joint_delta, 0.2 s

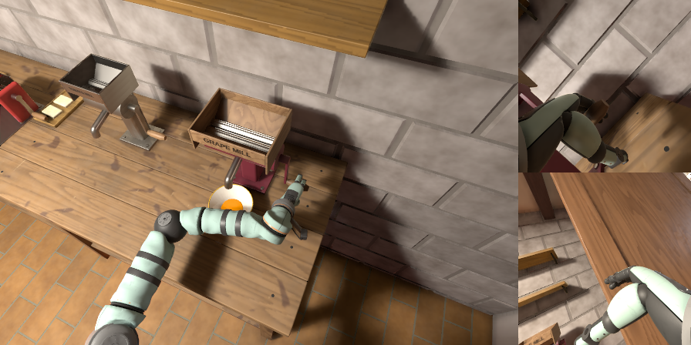R joints 83 92 5 141 -125 58 -61, 343 -106 414, 23 97 -5, 89 -19 42, 81, tips 13 -10 103, 18 89 104, 3 90 105. L joints 78 73 -48 89 50 -97 106, 702 447 89, 40 37 -84, -62 -57 -54, 55, tips 12 -5 105, 17 -72 105, 3 -73 105. Torso joints 136. Camera 420 69 908, 20 51 -84, 92 -39 -2

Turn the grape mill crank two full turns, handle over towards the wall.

R501500497500499500500500 L504493496473485529478497t500500500i500506500
